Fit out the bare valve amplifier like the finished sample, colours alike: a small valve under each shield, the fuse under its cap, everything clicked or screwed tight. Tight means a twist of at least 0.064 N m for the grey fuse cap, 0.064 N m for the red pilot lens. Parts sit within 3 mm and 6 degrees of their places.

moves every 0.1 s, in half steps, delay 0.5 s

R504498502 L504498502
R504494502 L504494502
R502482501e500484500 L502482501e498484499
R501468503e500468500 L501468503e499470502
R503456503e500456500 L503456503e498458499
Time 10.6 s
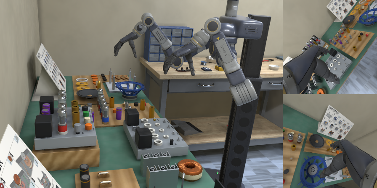C519 R480582660500600500401500515096t515488623i521606624m504606625r487607622l472604602e553589675 L544576553500600500599500485096t515512623i521394624m504394625r487393622l472396602e609588529

R505448504e496452498 L504446502e491452496
R504450502e498454499 L504450502e495454497
R502456501e500456500 L503456503e498458499
R502458501e500458500 L504458502e497460501
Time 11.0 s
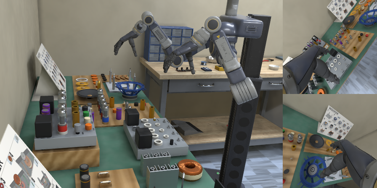C519 R480579659500600500401500515096t515488623i521606624m504606625r487607622l472604602e553588675 L544574553500600500599500485096t515512623i521394624m504394625r487393622l472396602e609586529

R504458502e500458500 L502458501e497460501
R504458502e500458500 L501458503e500460500
R503458503e500458500 L503456503e500458500
R501462503e502462501 L504462502e505462503
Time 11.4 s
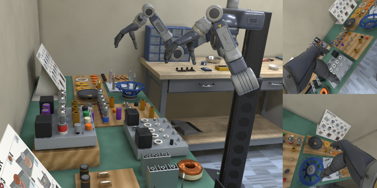C519 R480569660500600500401500515096t515488623i521606624m504606625r487607622l472604602e553577675 L544563553500600500599500485096t515512623i521394624m504394625r487393622l472396602e608576528

R504476502e504472502 L504476502e508476506
R504492502
hold
hold
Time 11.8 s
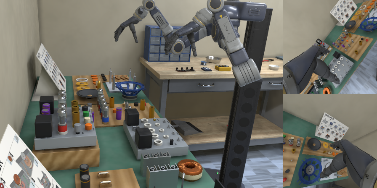C519 R480560659500600500401500515096t515488623i521606624m504606625r487607622l472604602e553568675 L544554553500600500599500485096t515512623i521394624m504394625r487393622l472396602e608567528

hold
hold
B501500502
B506497511
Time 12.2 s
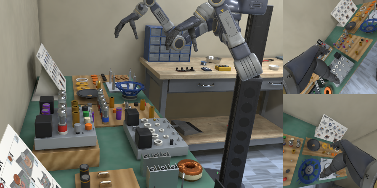C519 R480556660500600500401500515096t515488623i521606624m504606625r487607622l472604602e553562676 L544550553500600500599500485096t515512623i521394624m504394625r487393622l472396602e609561529

B515493526
B525490542
R495502506 B532487555
B537485563
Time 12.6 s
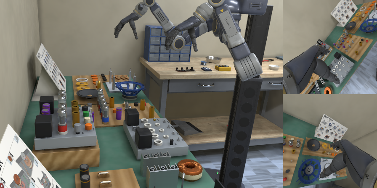C519 R480556659500600500401500515096t515488623i521606624m504606625r487607622l472604602e553562676 L544550553500600500599500485096t515512623i521394624m504394625r487393622l472396602e609561529

B539485566
B539486565
B535487561
B530488552
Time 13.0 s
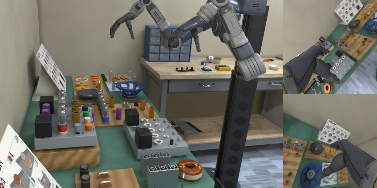C519 R473555649500600500400500505096t515488623i521606624m504606625r487607622l472604602e545562673 L547550550500600500600500495096t515512623i521394624m504394625r487393622l472396602e612561531

B522491539
B513495523
hold
hold
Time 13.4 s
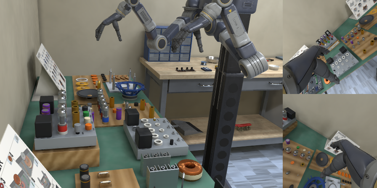C519 R457556627500600500401500485096t515488623i521606624m504606625r487607622l472604602e525562665 L550550544500600500599500515096t515512623i521394624m504394625r487393622l472396602e618561539

hold
hold
hold
hold
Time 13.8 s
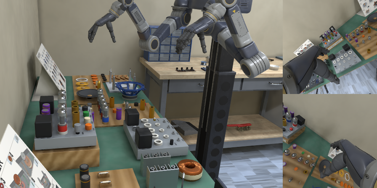C519 R452556614500600500403500475096t515488623i521606624m504606625r487607622l472604602e514562657 L553550541500600500597500525096t515512623i521394624m504394625r487393622l472396602e622561544

hold
hold
hold
hold
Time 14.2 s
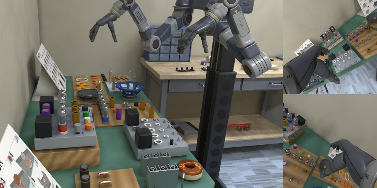C519 R453555614500600500403500475096t515488623i521606624m504606625r487607622l472604602e514562657 L554550541500600500597500525096t515512623i521394624m504394625r487393622l472396602e622561544

R497498527
R493500555
R491500579
R490498596
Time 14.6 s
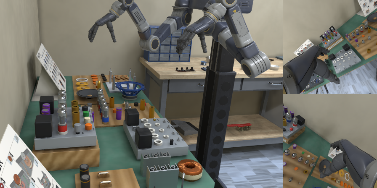C519 R453556614500600500403500475096t515488623i521606624m504606625r487607622l472604602e514562657 L553550541500600500597500525096t515512623i521394624m504394625r487393622l472396602e622561544

R489498604
R489498604
R489498604
R489500604
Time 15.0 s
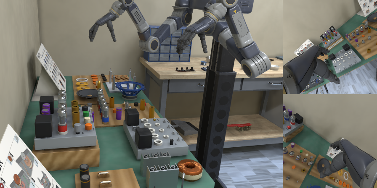C519 R452556622500600500403500475096t515488623i521606624m504606625r487607622l472604602e513564660 L553550541500600500597500525096t515512623i521394624m504394625r487393622l472396602e622561544

R489500604
R488498606
R488498606
R489500604
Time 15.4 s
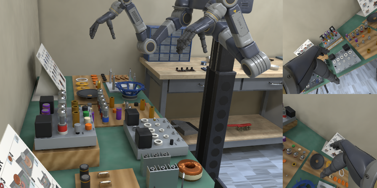C519 R449555641500600500403500475096t515488623i521606624m504606625r487607622l472604602e510569668 L553550541500600500597500525096t515512623i521394624m504394625r487393622l472396602e622561544

R489498604
R489498604e483492537
R488500606e485486522
R488500603e483482520
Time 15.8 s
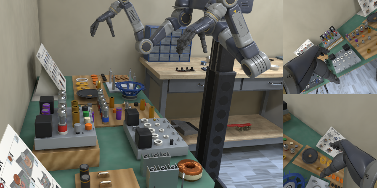C519 R446555667500600500403500475096t515488623i521606624m504606625r487607622l472604602e506571678 L553550541500600500597500525096t515512623i521394624m504394625r487393622l472396602e622561544

R489498601e481484533
R491498594e482486540
R494500573
R495500551
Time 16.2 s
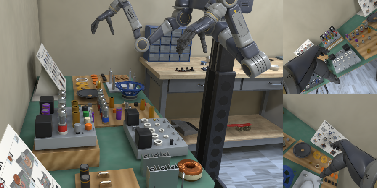C519 R443555690500600500403500475096t515488623i521606624m504606625r487607622l472604602e502571687 L553550541500600500597500525096t515512623i521394624m504394625r487393622l472396602e622561544

R499498525
R501498507
hold
hold
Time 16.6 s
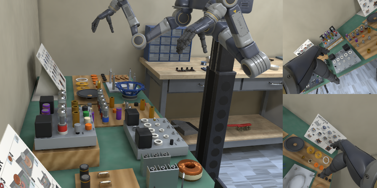C519 R441555711500600500403500475096t515488623i521606624m504606625r487607622l472604602e499567694 L553550541500600500597500525096t515512623i521394624m504394625r487393622l472396602e622561544

hold
hold
R503500503
R504500504
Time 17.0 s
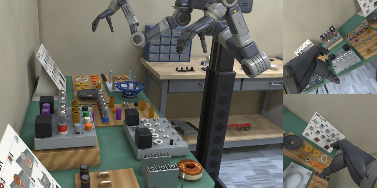C519 R440555715500600500403500475096t515488623i521606624m504606625r487607622l472604602e498566698 L553550541500600500597500525096t515512623i521394624m504394625r487393622l472396602e622561544

hold
hold
hold
hold
L503502503501498499500
